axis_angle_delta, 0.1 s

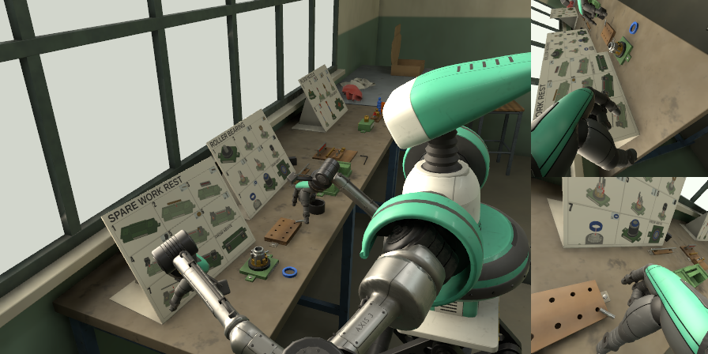R 461 -309 54, 13 5 -99, 68 -73 6, 68, tips 15 -10 124, 15 102 125, 6 44 74, -10 40 66, -21 39 60. L 496 283 147, 42 6 -91, -2 100 6, 39, tips 15 -10 125, 15 -83 126, 6 -44 74, -10 -40 66, -22 -39 59. Base. Camera -14 896 782, 40 -81 -42, -90 -43 -3

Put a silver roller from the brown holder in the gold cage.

right position: -0.3 -0.1 -0.1; rotation: 0.63 -0.76 -0.14 9.6; gripper: 5.2; thumb: 0.0 1.2 0.0; index: 0.0 -1.2 0.1; middle: 0.0 0.0 0.0; ring: 0.0 0.0 -0.1; little: 0.1 -0.1 0.0
left position: 0.0 0.0 0.0; gripper: 3.9; thumb: 0.0 0.0 0.0; index: 0.0 -0.1 0.0; middle: 0.0 0.0 0.0; ring: 0.0 0.0 -0.1; little: 0.1 0.0 -0.1
base: 0.0 0.0 0.0
